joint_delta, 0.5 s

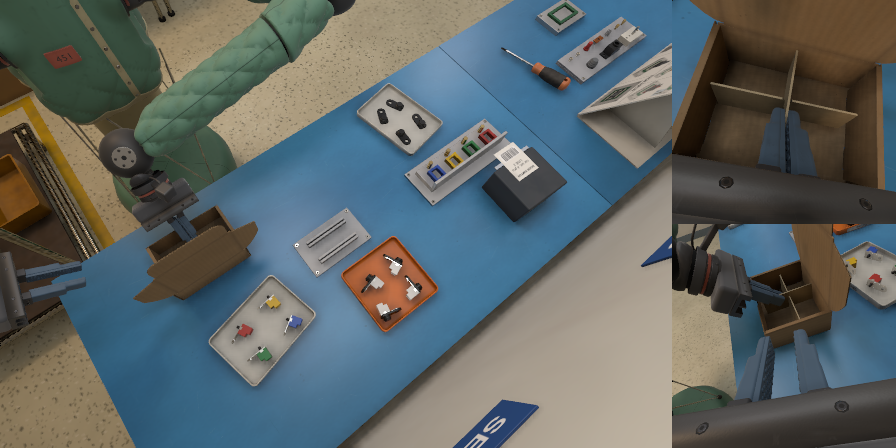R joints 91 65 -76 112 -49 54 -42, 727 -215 1053, 15 85 -50, 99 -17 0, 20. L joints 109 27 -103 120 -123 81 97, 742 -35 944, 71 -1 -71, -1 -100 0, 1. Torso joints 481. Base. Camera 1102 27 1692, -27 24 -93, 61 79 3

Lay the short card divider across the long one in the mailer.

L494497497500492500505499 B500500500
